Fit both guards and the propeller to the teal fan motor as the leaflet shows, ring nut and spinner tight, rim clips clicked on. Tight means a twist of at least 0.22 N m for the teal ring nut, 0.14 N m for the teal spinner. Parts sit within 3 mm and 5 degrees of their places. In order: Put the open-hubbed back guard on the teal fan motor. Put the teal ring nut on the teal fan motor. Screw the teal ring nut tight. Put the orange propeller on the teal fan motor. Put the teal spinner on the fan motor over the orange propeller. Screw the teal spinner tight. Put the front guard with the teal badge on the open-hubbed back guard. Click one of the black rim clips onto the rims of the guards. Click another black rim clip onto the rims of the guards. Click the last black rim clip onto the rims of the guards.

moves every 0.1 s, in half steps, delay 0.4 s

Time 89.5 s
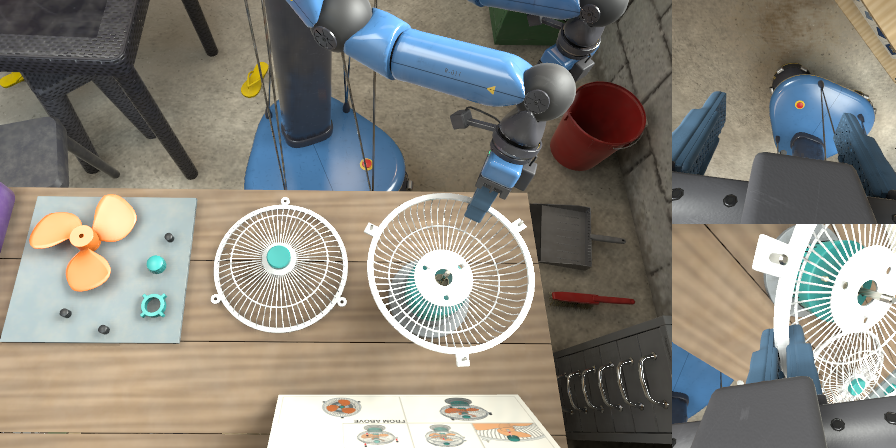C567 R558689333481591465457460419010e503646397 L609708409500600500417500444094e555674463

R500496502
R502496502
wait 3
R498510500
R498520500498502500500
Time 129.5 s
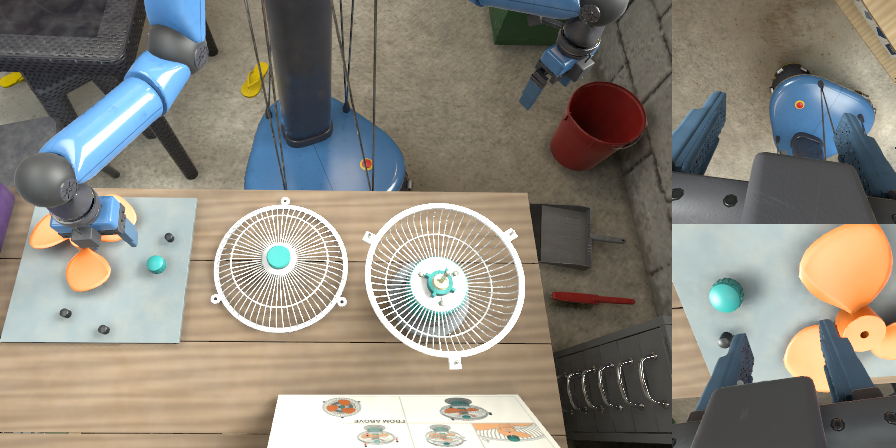C567 R399712332501600500400501492058e433668403 L609708409500600500417500444094e555674463

hold
hold
hold
R502516500
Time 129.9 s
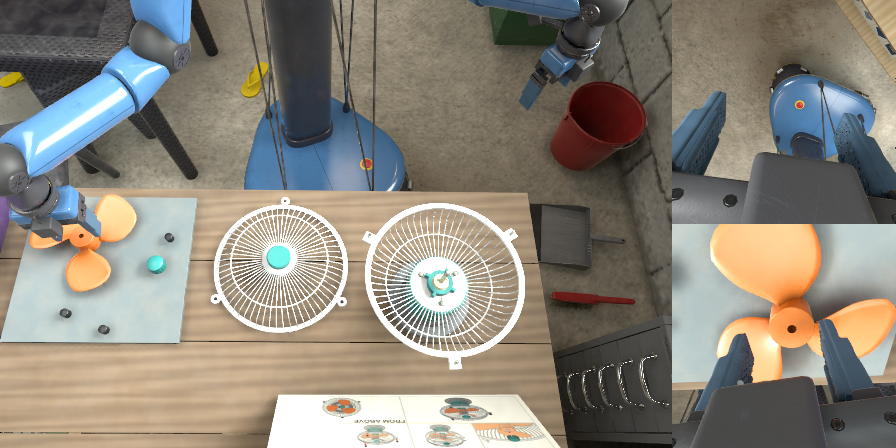C567 R382714337500600500401500488058e427666402 L609708409500600500417500444094e555674463

R502532500
R502532500
R500524500
R500514502
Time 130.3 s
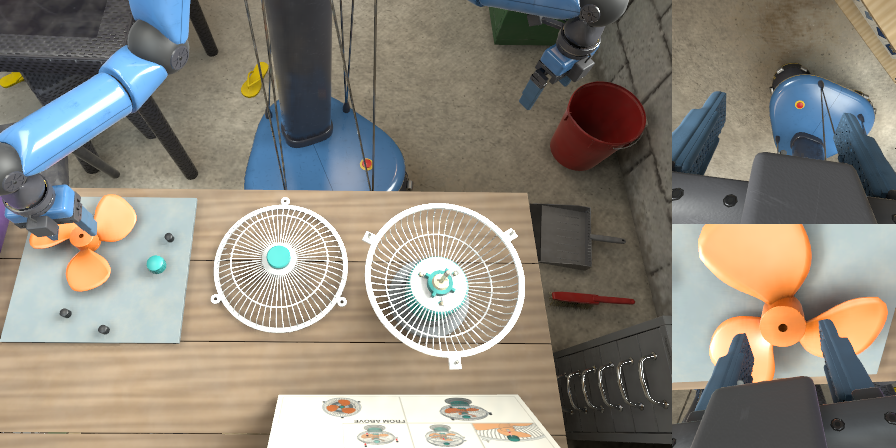C567 R382714337500600500401500488058e427667402 L609708409500600500417500444094e555674463

R500504502
hold
R500498500502500500460
R500500500502500500460
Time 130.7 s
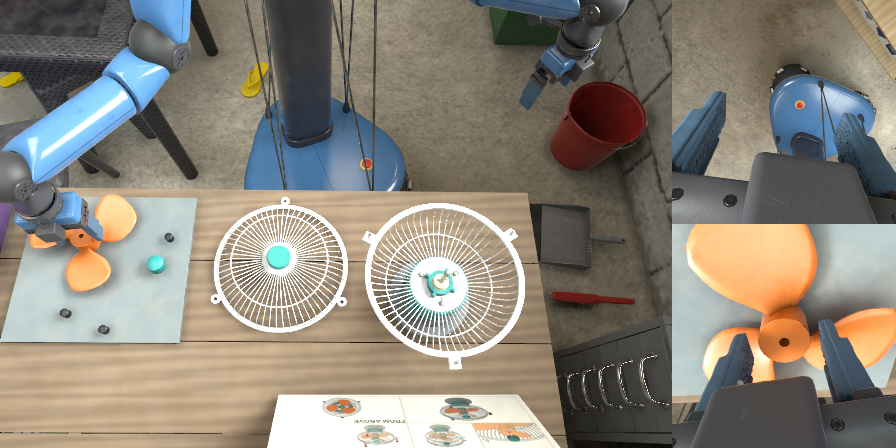C567 R382721337500600500401500488058e427667403 L609708409500600500417500444094e555674463

R500500500500498500460
hold
R500498500500500500460
R500498500500502500490
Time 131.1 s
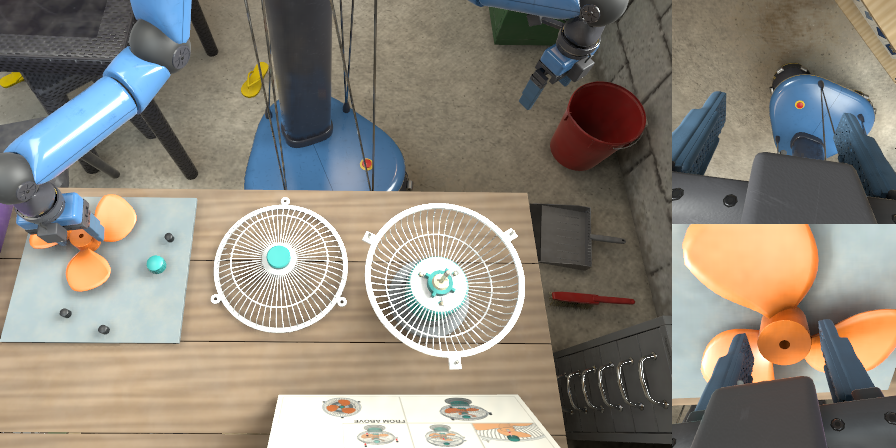C567 R382721337500600500401500488058e427667403 L609708409500600500417500444094e555674463

R500496500500500500490
R500484500500500500490
R500472500
R500468500
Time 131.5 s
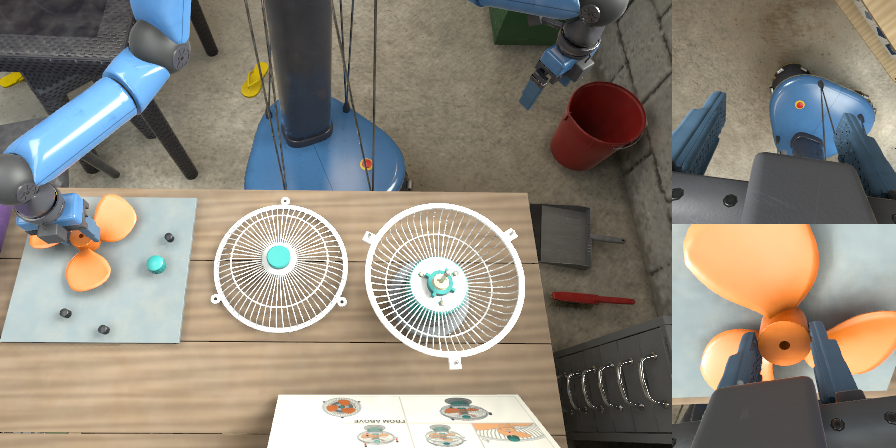C567 R382721337500600500401500488043e427667403 L609708409500600500417500444094e555674463

R500472502
R500482500
hold
hold
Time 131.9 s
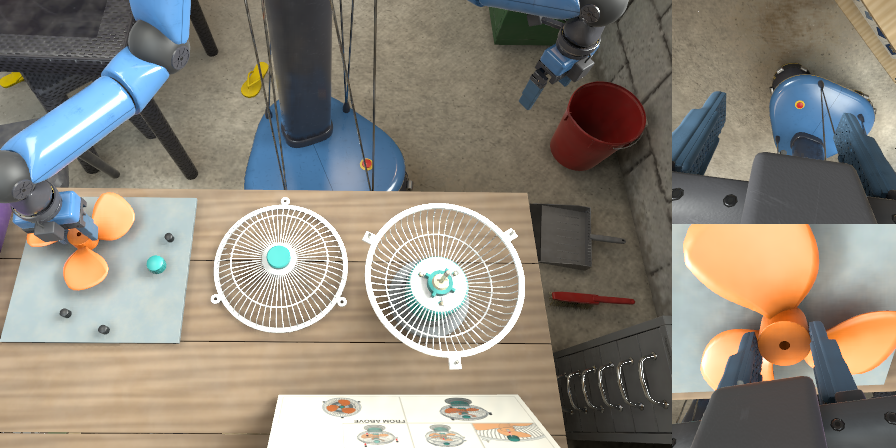C567 R382718337500600500401500488042e427667402 L609708409500600500417500444094e555674463

hold
hold
hold
R523494490500502500500
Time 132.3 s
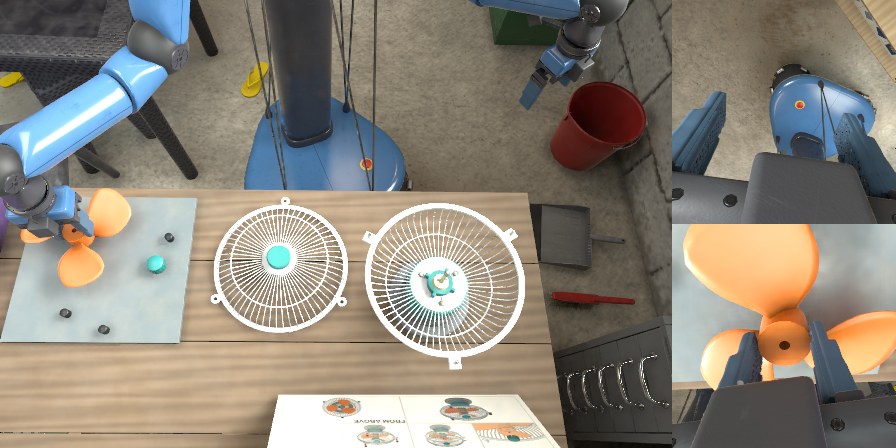C567 R382714337500600501401500488042e427666402 L609708409500600500417500444094e555674463

R549488477500508500500
R570484465500512500500
R587482456500516500500
R593480454500520500500
R595480454500522498500
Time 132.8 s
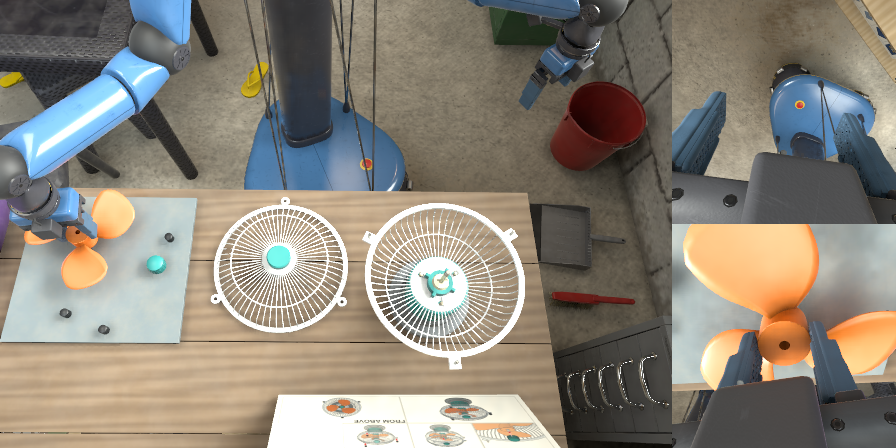C567 R387713334500600500400500491042e429667401 L609708409500600500417500444094e555674463

R595478456498524498500
R593478456498526500500
R593476456500526498500
R595476456500528498500
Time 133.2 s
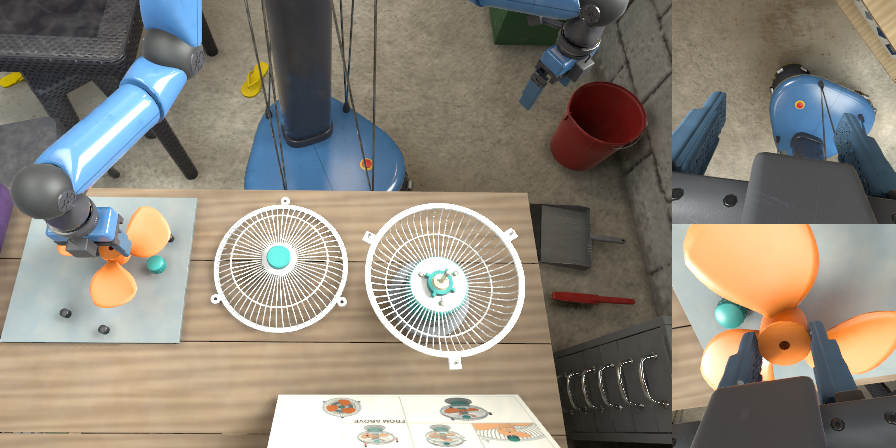C567 R405710325499600501400499503042e433666399 L609708409500600500417500444094e555674463

R596476458500530500500
R596474458500530500500
R596472460500530498500
R594468462500532498500
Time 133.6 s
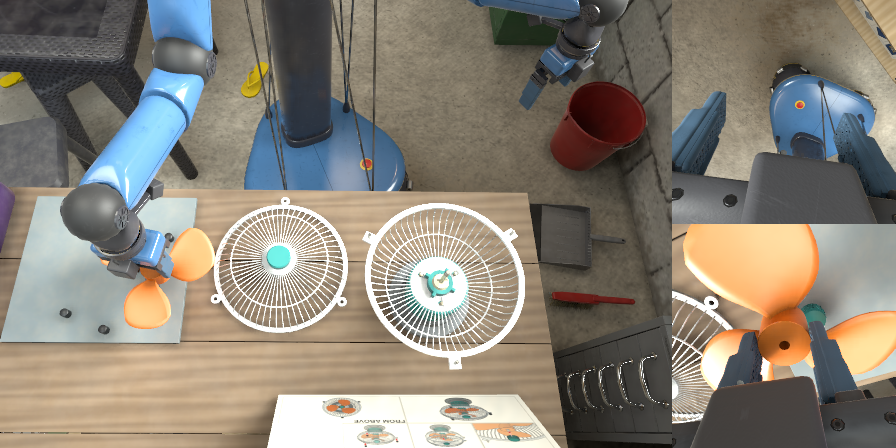C567 R429704314500600500403500526042e441664391 L609708409500600500417500444094e555674463

R594466464498532498500
R594464466498532500500
R594464468500532500500
R596460470500532498500
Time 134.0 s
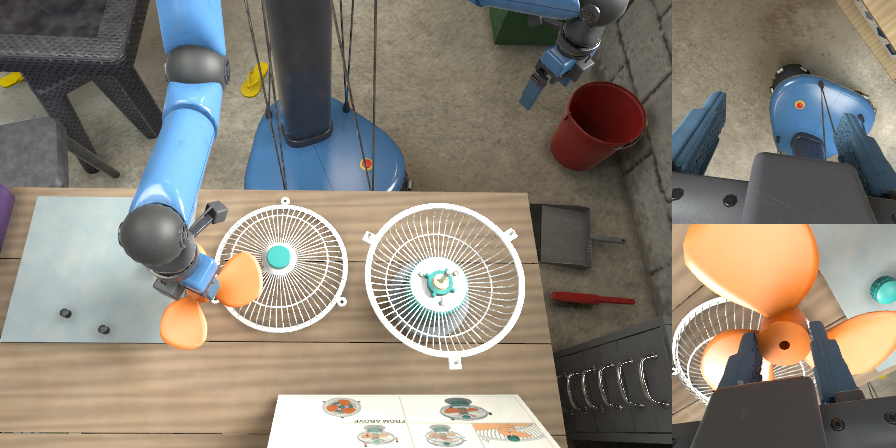C567 R447699306500600501411499545042e446660384 L609708409500600500417500444094e555674463

R597460476500532498500
R597458480500532500500
R595458486498532500500
R598458492498530500500
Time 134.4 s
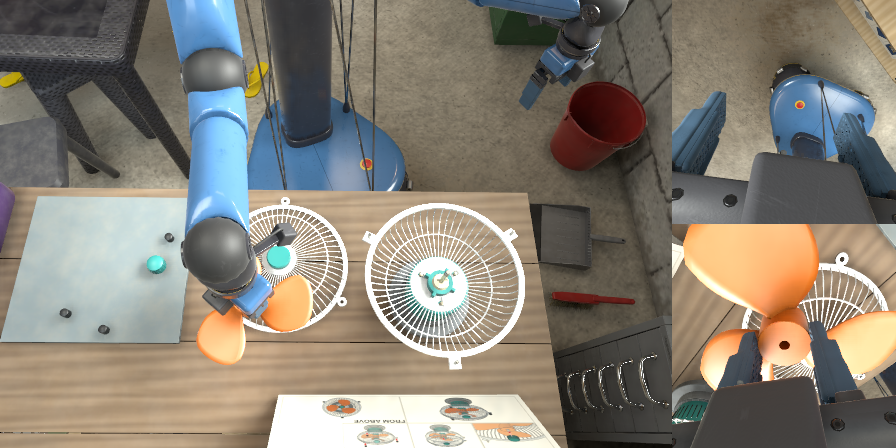C567 R471690297500600500427500569042e458652373 L609708409500600500417500444094e555674463

R600462500500530498500
R601466508500528498500
R601474516500526500500
R602480524500526500500
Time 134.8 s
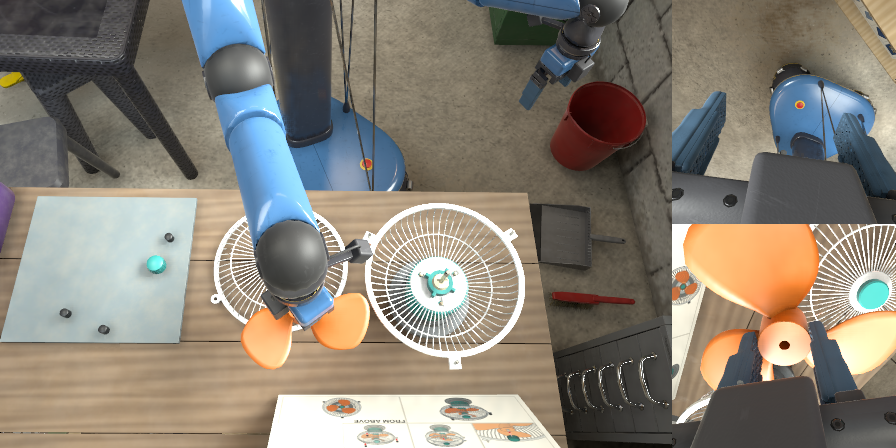C567 R490682294499600500444500583042e466645368 L609708409500600500417500444094e555674463

R602488530500524500500
R600496536500522498500
R597504540498520498500
R591510540498516500500
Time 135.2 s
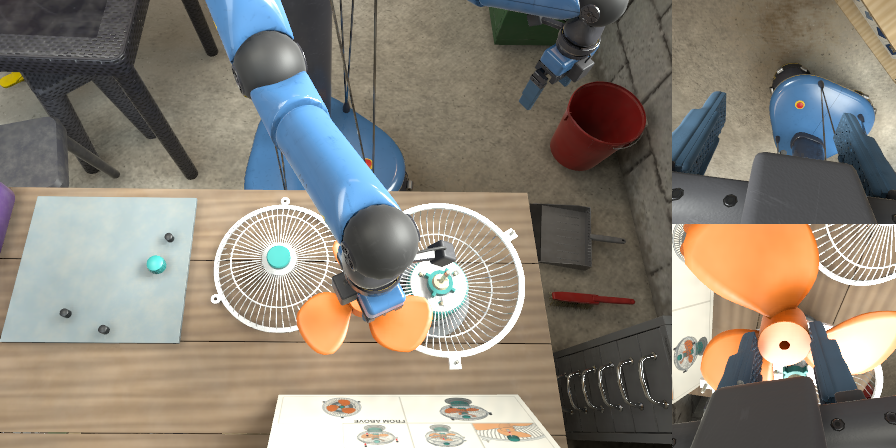C567 R513676296499600500463499593042e478637365 L609708409500600500417500444094e555674463

R572510533500512500500
R548508525500508498500
R523504513500504498500
R506502504
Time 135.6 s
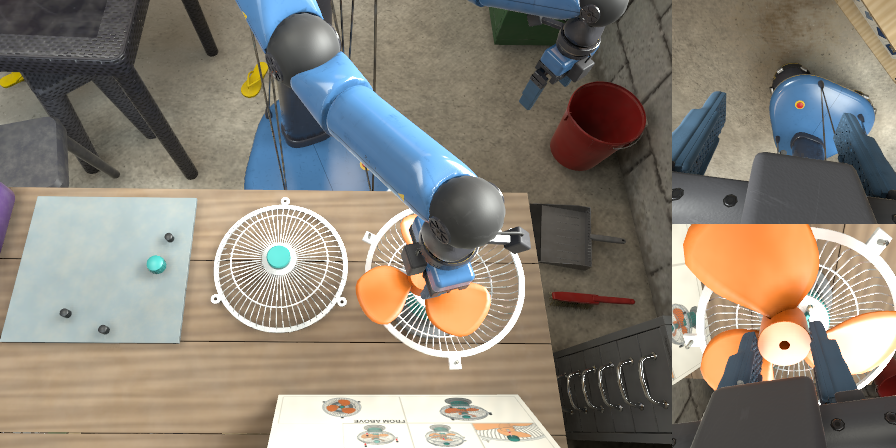C567 R536676304500600500479500598042e490632368 L609708409500600500417500444094e555674463

hold
hold
hold
hold
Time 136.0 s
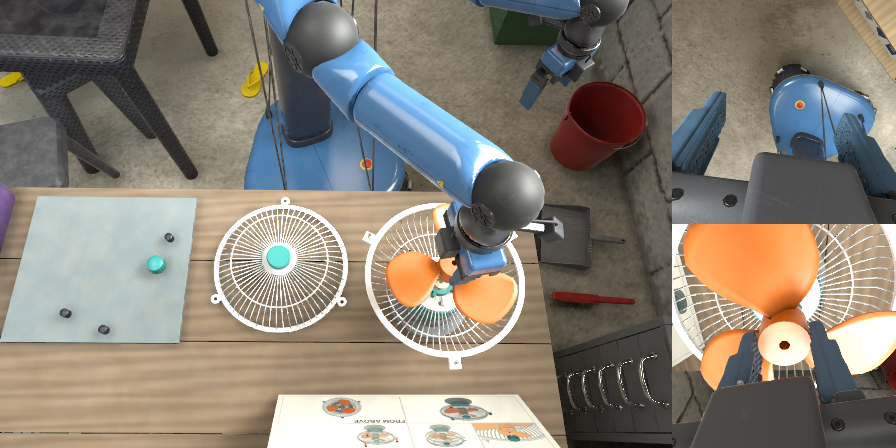C567 R545678308500600500484500599042e496629370 L609708409500600500417500444094e555674463

R500508502
R500516502
R498520500
R498522500
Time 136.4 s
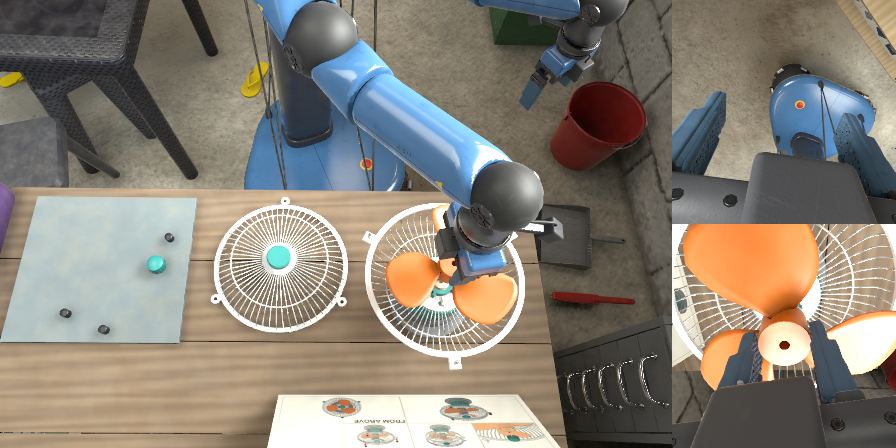C567 R545678308500600500484500599042e496629370 L609708409500600500417500444094e555674463

R500530500
R500538500
R500536500
R500528502
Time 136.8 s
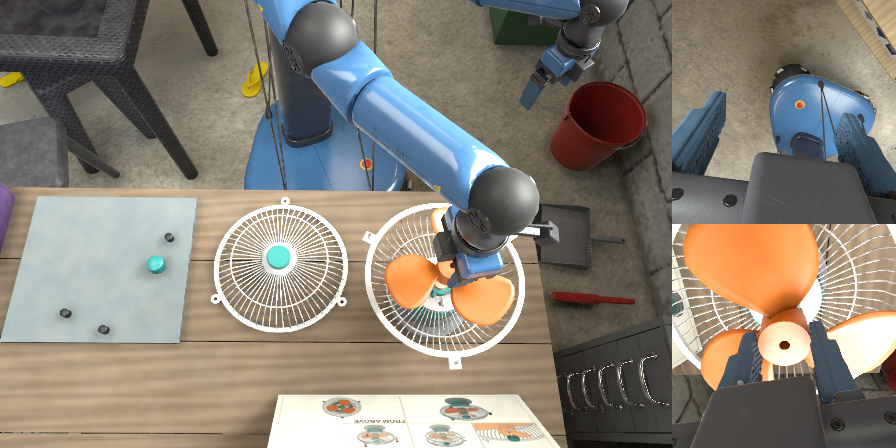C567 R545682308500600500484500599042e496630371 L609708409500600500417500444094e555674463

R500522502
R500516500
R500508500
hold
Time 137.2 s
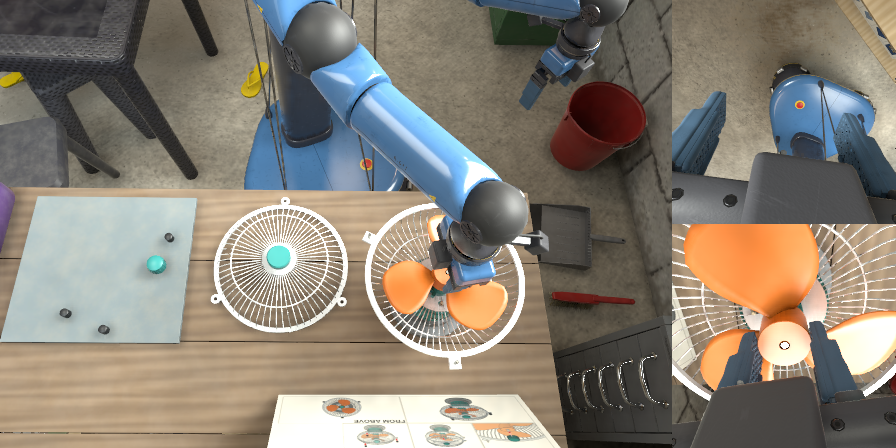C567 R545690308500600500484500599042e495630371 L609708409500600500417500444094e555674463

hold
R498502500500500500515
R498502500500500500513
hold
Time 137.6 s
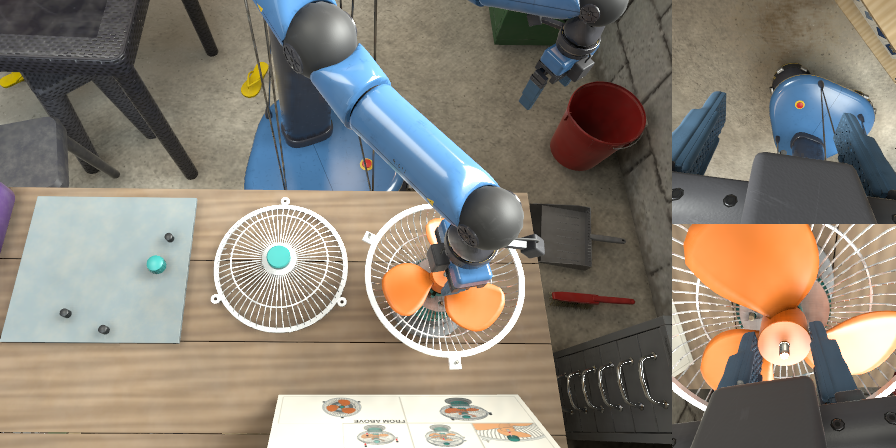C567 R545692308500600500484500599042e495630371 L609708409500600500417500444094e555674463

hold
hold
hold
R500486502
R500464502
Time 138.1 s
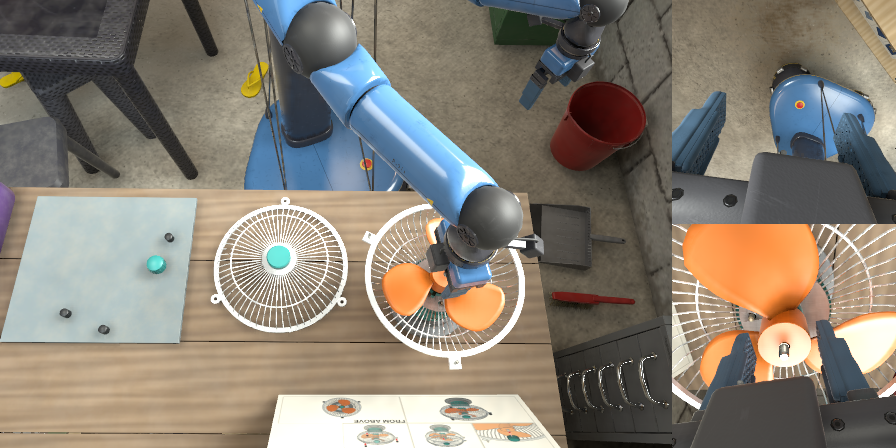C567 R545693308500600500484500599056e495630371 L609708409500600500417500444094e555674463

R490454501500498500500
R470458498500496500500
R444474496500492500492
R417492493500486500500
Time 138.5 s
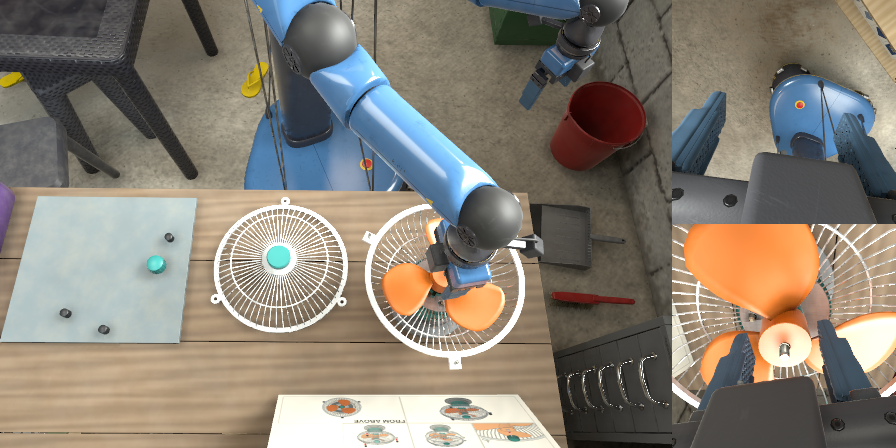C567 R545692308500600500484500599055e495631371 L609708409500600500417500444094e555674463

R401508492502480502500
R397516493502474502500
R397520494500470500500
R400522496500468500500
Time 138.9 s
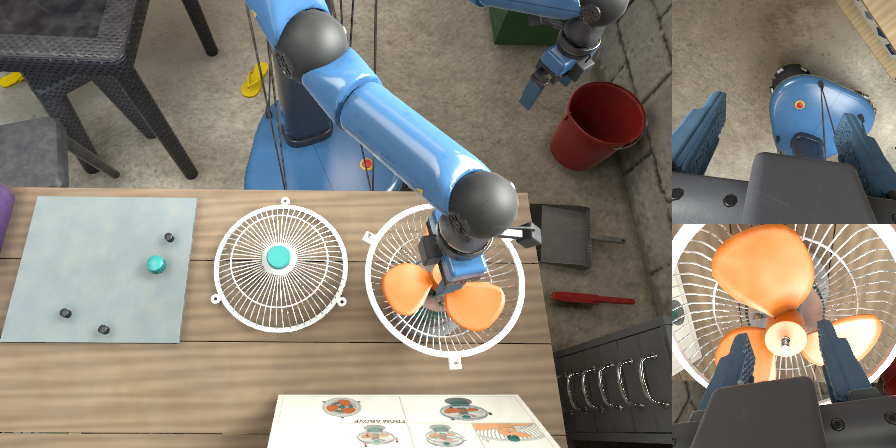C567 R538683307500600499480501598055e491635372 L609708409500600500417500444094e555674463

R402522498500468502500
R402524498500466502500
R402528500500464502500
R402532504500462500500
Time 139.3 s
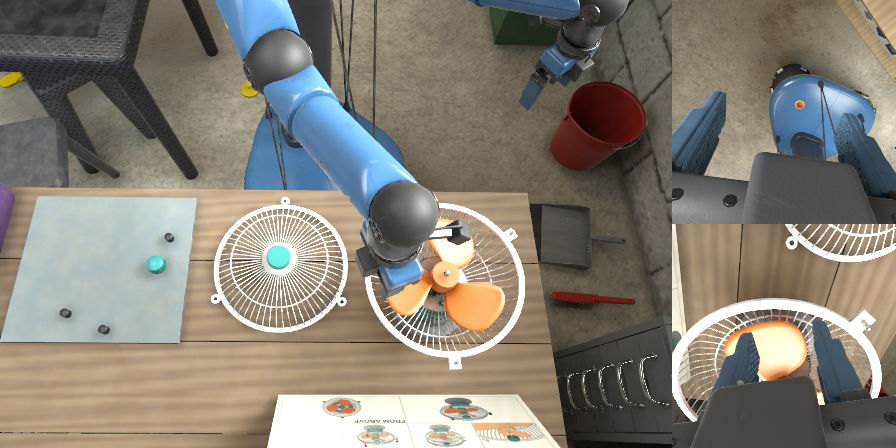C567 R516686306501600500462501592047e478646375 L609708409500600500417500444094e555674463

R402536508500462500500
R405536514500464502500
R407538520500464502500
R409540524500462500500
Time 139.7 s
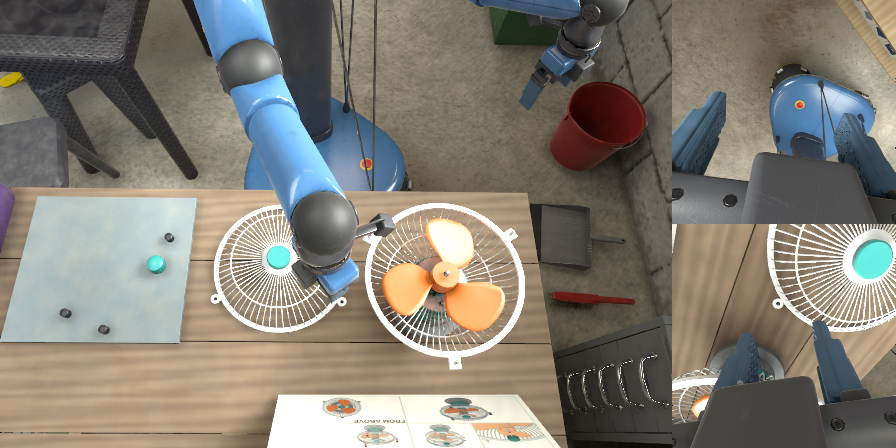C567 R494692306500600500439500579047e467654378 L609708409500600500417500444094e555674463

R412538528500464500500
R410536530500466502500
R408532528500468502500
R406528528500472500500
